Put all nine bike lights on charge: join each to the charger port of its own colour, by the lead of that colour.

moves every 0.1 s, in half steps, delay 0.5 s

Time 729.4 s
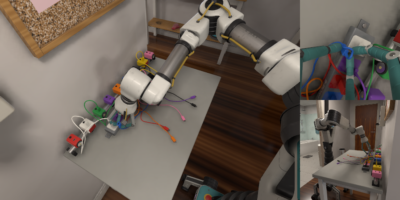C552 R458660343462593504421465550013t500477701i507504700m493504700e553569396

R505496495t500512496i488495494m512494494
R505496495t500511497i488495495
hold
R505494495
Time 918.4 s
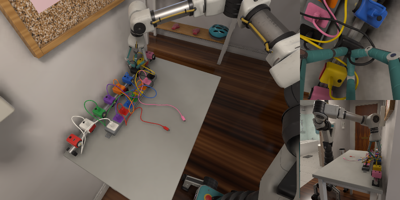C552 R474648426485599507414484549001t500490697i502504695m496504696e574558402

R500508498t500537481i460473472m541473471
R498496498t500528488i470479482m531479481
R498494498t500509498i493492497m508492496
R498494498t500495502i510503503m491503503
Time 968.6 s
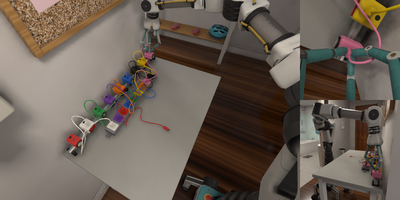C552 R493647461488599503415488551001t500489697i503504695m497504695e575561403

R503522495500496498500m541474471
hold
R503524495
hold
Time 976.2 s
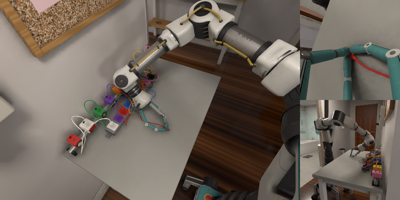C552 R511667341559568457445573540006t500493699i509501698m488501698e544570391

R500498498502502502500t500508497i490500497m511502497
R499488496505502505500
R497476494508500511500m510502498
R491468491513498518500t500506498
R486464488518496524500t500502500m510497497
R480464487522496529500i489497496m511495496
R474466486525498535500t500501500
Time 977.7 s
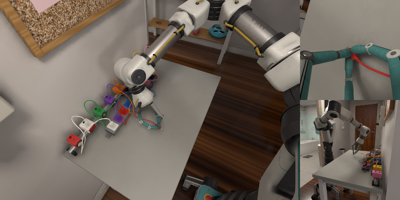C552 R502659339533591477425541552004t500498698i510503699m489504699e552554392

R461496485526496539500e498502500
R460496488524496541500m511498496e499520508
R460500490524496541500t500501500e494536511
R454502491524496541500e488552514
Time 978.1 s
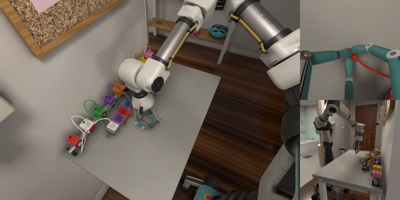C552 R494658338511599493417513554004t500498698i510503699m489504699e553545390

R446506492524496541500e477556507
R436508493524496541500
R433512498524494541500i487498496e468574503
R435516499522494539500e473590506
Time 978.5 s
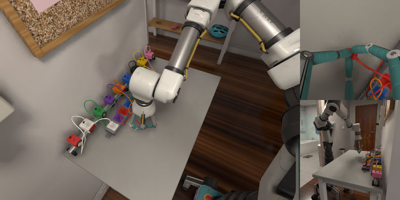C552 R485657337488599508416485552004t500498698i510504699m489504699e553543389

R444518506519496536500e486602514
R455518509517496532500e494596513
R473514508514498526500i487498495e502584512
R484508504511498521500t500500499e505566509
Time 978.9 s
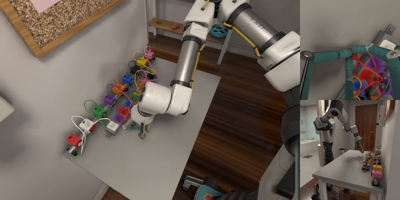C552 R474658337465591521421459546004t500498698i510504699m489504699e549551389

R492504503508500513500e510548511
R492502501t500504498i489495496m510497497e509536509
R492500501t500504499
R494500501
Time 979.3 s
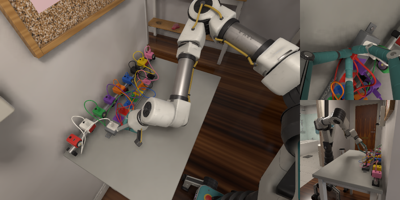C552 R464661339447580529430440539004t500498698i510504699m488504699e544566390

hold
hold
R494500501
R490498503t500499500i493499498m507499498
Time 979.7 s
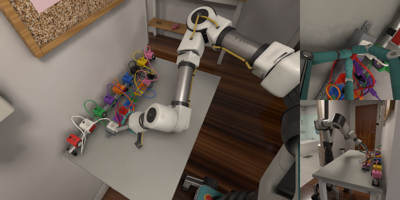C552 R462661340441574532435433536003t500498697i510503699m488504699e545575391

R488496504t500492501i500503499m502502500
R486494504t500487502i504505500m498505501
R488494504500500498500t500488502i504507501
R488492504497498494500t500492501i504505501m497509502
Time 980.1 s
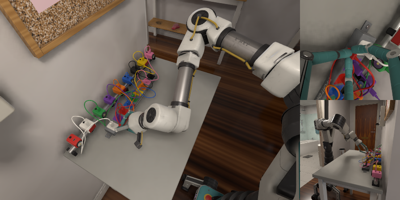C552 R461661340441574532435433536004t500498697i510503699m488504699e545576392

R486490504494498489500t500498501i502502501m497512503
R485488506492500485500t500501500i501500500m497514503
R481486507489500479500i499499500m496516504
R483490507486500476500m495511503
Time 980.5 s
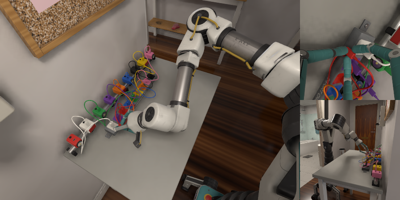C552 R460661341442574532435433536014t500486699i513506699m488500697e545576392

R485490506484500474500t500503499e502460498
R485492506484500472500t500505499m498502501
R487492506484500474500t500507499m499499500
R488494504486500476500t500508498m498499500
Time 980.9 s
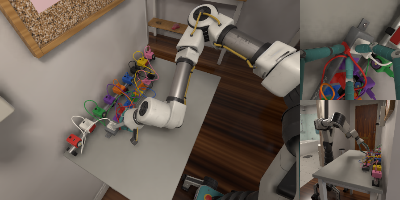C552 R459660341447579529430439538022t500481700i515509700m487509699e545573392

R490494503490500485500t500509498m498499500
Rt500510497m499499500
Rt500510497m499499500
R496496501500500500500t500511497m500499500
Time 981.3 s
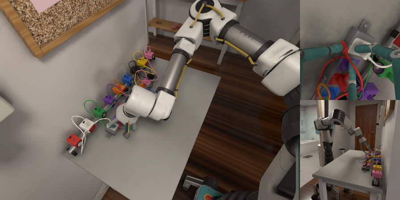C552 R458660342460589522422454543026t500479701i514508700m485514701e545568391

Rt500512497m500498500
hold
Rt500513497m500498500
Rm501498500
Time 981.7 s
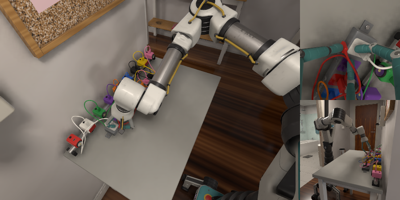C552 R458660342468593517418464545024t500479700i514508700m485511700e544565390

Rt500513496m501499499
R494496501t500513496m501499499
Rt500514496
hold
Rt500514496
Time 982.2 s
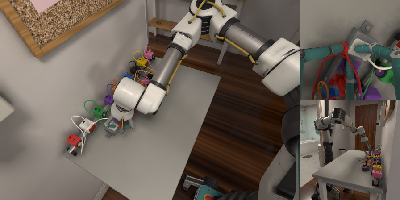C552 R458660342469593517418465545023t500481700i514508700m485509700e544565390

hold
Rt500514496
Rm500501501
Rt500515497
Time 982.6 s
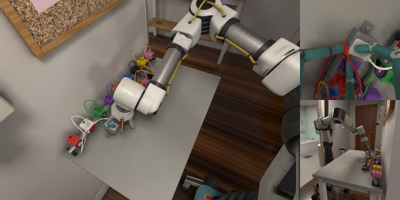C552 R458660342469594517418465545021t500482700i514508700m486508699e544565390

hold
Rt500515496
hold
hold
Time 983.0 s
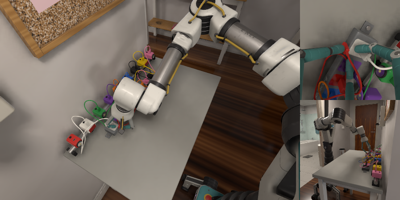C552 R458660342469594517418465545020t500482699i514508700m486508699e544565390

R492496501503500504500
R492496499503500506500
R491496495505500507500
R491498493506500511500t500513496i502501500m498501500
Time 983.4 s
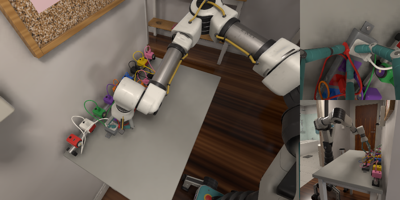C552 R458660342469594517418465545020t500483700i514508700m486508700e544565390

R489498492506500511500t500510496i504502500m496502500
R489500492506500513500t500509496
R489500494508500513500t500508497
R489500494508500513500t500508498
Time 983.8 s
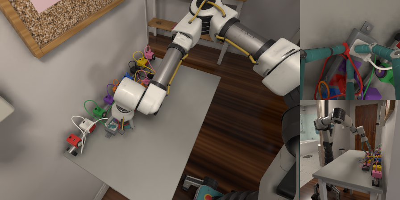C552 R458660341468593517418464544020t500483700i514508700m486509700e544565390

R487500496t500507498
R488500498505502507500
R490500497503502506500t500508498
hold
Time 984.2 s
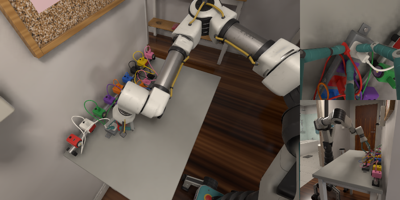C552 R457660340463591519420459543025t500483699i517510700m483510700e543566390

R492500499
hold
R492498501
hold
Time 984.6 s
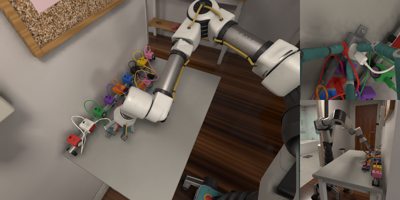C552 R456660339459588522422453542028t500480699i518510700m482511700e542568389

hold
Rt500510498
hold
hold
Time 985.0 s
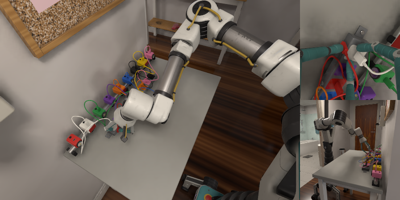C552 R456661339458588523423452542028t500479699i518510700m482511700e542568389

hold
hold
hold
Rt500511498
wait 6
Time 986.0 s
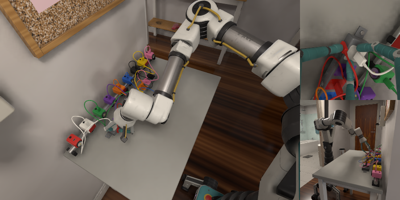C552 R456661339458588523423452542029t500479699i518510700m482511700e542568389

hold
Rt500512498
hold
hold
Rt500512497
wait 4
Rt500512497
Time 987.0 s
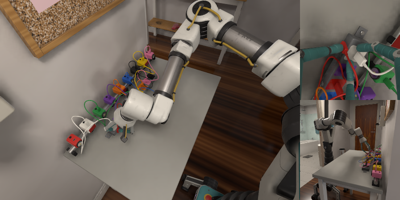C552 R456661339458588523423452542028t500480700i518510700m482511700e542568389

Rt500512496
hold
hold
Rt500511497
hold
hold
hold
hold
hold
hold
hold
hold
hold
hold
hold
hold
hold
hold
hold
hold
Rt500511498
hold
hold
hold
hold
hold
Rt500512497
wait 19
Rt500513497
Rt500513497
Rt500513496
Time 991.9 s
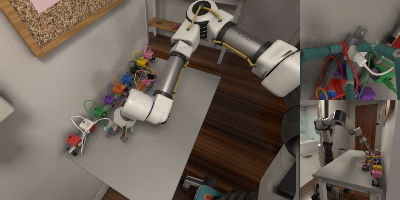C552 R456661339458588523423452542028t500480700i518510700m482511700e542568389

hold
hold
hold
Rt500512497
hold
hold
hold
hold
Rt500511497
hold
hold
hold
hold
Rt500511498
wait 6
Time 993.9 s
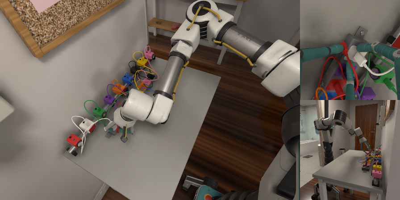C552 R456661339458588523423452542028t500479700i518510700m482511700e542568389

Rt500512497
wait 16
Rt500513497
hold
hold
hold
hold
hold
hold
hold
hold
hold
hold
hold
hold
hold
hold
Rt500512497
Rt500512496
hold
hold
hold
Rt500512497
hold
hold
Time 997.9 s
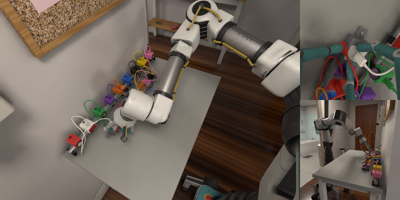C552 R456661339458588523423452542028t500480699i518510700m482511700e542568389

hold
hold
Rt500511498
hold
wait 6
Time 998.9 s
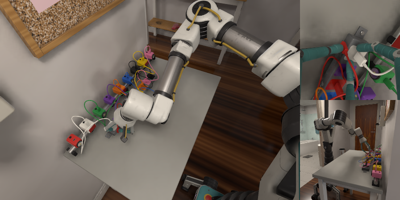C552 R456661339458588523423452542028t500479699i518510700m482511700e542568389

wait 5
Rt500512498
hold
R492498501503500504500
Rt500512497
R492500501503500506500
R492500499503500506500
R492502499e500500500
R492502499503500504500t500512497
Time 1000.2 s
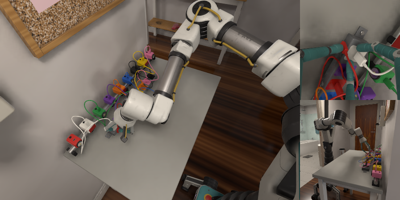C552 R456661339458588523423452542028t500479700i518510700m482511700e542568389

R490500499503500504500
Rt500511497
hold
hold
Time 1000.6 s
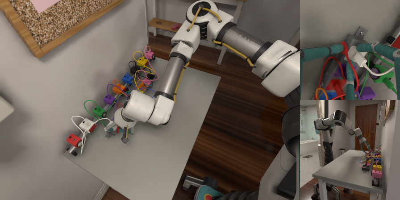C552 R456661338457587523424451542028t500480700i518510700m482511700e542569389

Rt500510498
R490500499t500509498
R490500497501500504500
hold
R490500497
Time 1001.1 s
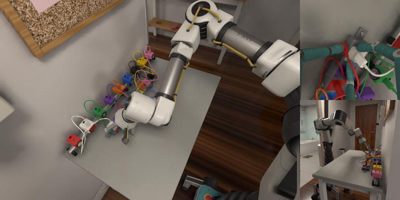C552 R456661338456587524424450541027t500481699i518510700m482511700e541569388

Rt500508499
hold
Rt500507499
hold
hold
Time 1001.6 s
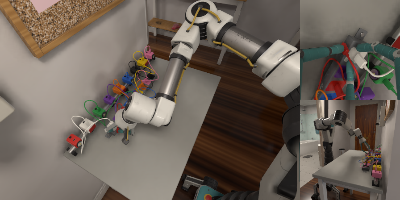C552 R456661338455586524424449541027t500481699i518510700m482511700e541569388

R490500499503502504500t500507499
R490502497503502506500
Rt500506499
R492504499503500506500
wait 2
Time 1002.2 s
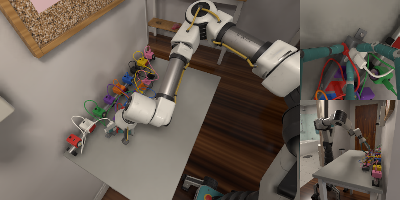C552 R456661338455586524424449541027t500481699i518510700m482511700e541569388

hold
R490500501t500503500i497498500m503498500
R490498501500500500500t500504499i494497498m506496498
R490496501500500498500t500507498i491495497m510494497
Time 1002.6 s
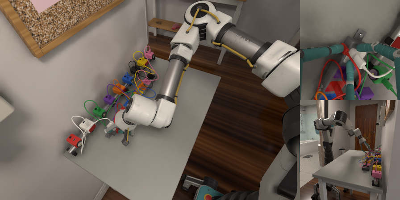C552 R456661337454585525425447541028t500481699i518510700m482511700e540570388

R490496501497500496500m507496497
R492494501497500496500
R492492499497500496500
R492492499495500495500
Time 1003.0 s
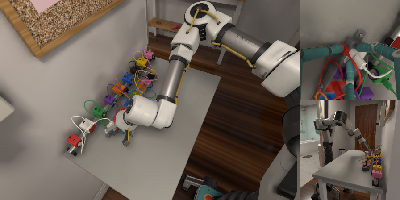C552 R456661337454585525425447540025t500480699i516509700m484510700e540570388

R490492499495500493500
R492492501495500491500
R492492501495502491500
R494492501495500493500
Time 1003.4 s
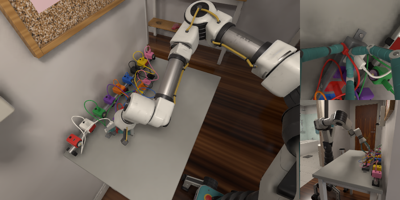C552 R455661337456587524424450541014t500480699i508505697m492505697e540569388

R494492501497500492500
R494494503497500494500
R494494501497500494500t500509498i499499500m501499500
hold
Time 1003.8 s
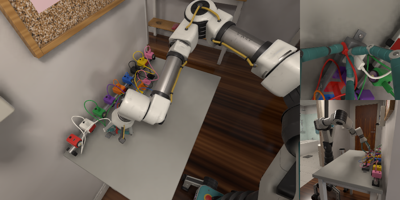C552 R455661337461589521421455543014t500479699i508505697m492505697e540568388

hold
Rt500510498i499500500m501500500
hold
Ri499500500m501500500
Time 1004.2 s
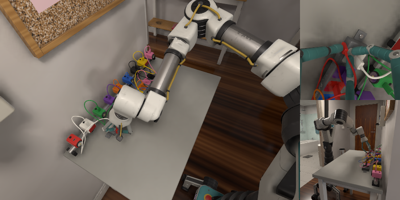C552 R455660337465592519419460544014t500479699i508505697m492505697e540566387

Rt500504500i507504503m492504503
Rm492504503
Rt500506500
hold
Rt500509498
hold
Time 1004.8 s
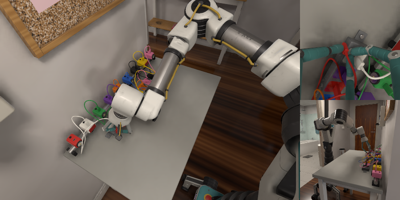C552 R455660337466592518419462544011t500480699i507504697m493504697e540566387

Rt500510497
Rt500511497
Rt500511497
Rt500511497
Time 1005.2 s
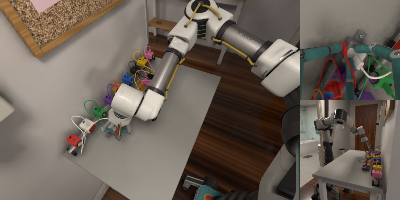C552 R455660337466592518419462544022t500479701i514508700m486507699e540566387

Rt500512497
Rt500512497
Rt500513497
hold
Rt500513496
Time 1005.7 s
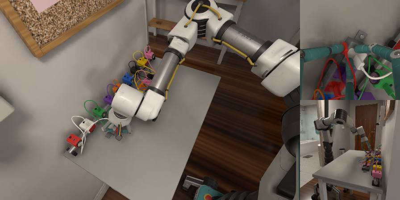C552 R455660337466592518419462544021t500480700i514508700m486508699e540566387

Rt500514496
hold
hold
Rt500514496
hold
Rt500515496
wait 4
Rt500515496
hold
hold
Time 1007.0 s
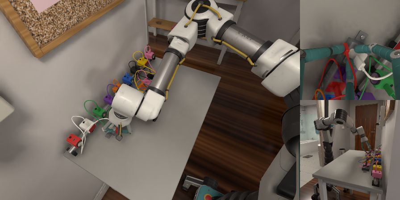C552 R456661337467593518419462544020t500483700i514508700m486508699e540566387

hold
Rt500515495
hold
hold
hold
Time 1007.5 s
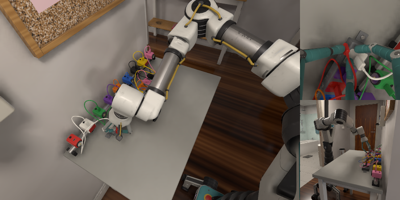C552 R456661337467593518419462544020t500483700i514508700m486508699e540566387

hold
hold
hold
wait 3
Rt500514496
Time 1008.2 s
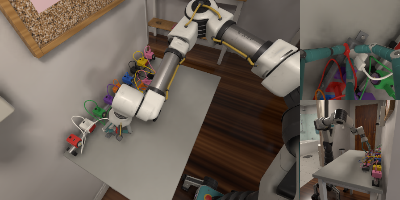C552 R456661337467593518419462544019t500484699i514508700m486508699e540566387

hold
hold
hold
hold
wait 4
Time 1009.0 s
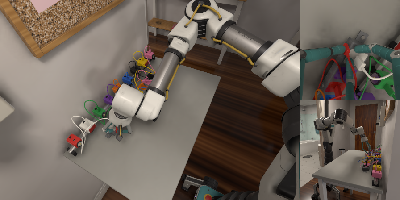C552 R456661337467593518419462544019t500484699i514508700m486508699e540566387

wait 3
R494496503505502509500
R496498503511502519500e507506507
R498502500514500524500
R498502500514500526500
R498504500514500524500t500514497
R498504500513500522500t500513497
R496506501513500520500
R494506501511502519500
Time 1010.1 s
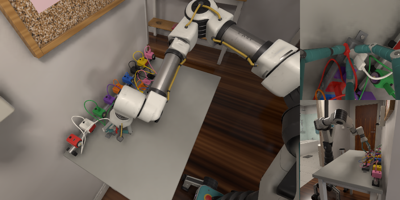C552 R456661337462590521421457543019t500484699i514508700m486508699e540567388

R492506503508502515500t500511497
R490504503t500509498
hold
R491500505503500504500t500509498
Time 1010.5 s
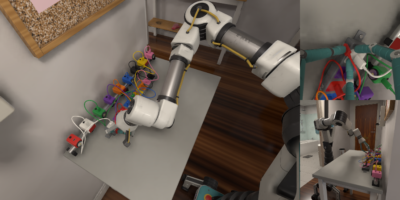C552 R456661336452584526426445540018t500485699i514508700m486508699e540570388

Rt500509498i501500500
R491498505t500508498
hold
hold
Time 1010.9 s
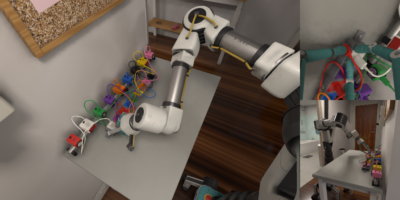C552 R457661336446579529431438538018t500486699i514508700m486508699e540573388

Rt500508498
hold
hold
hold
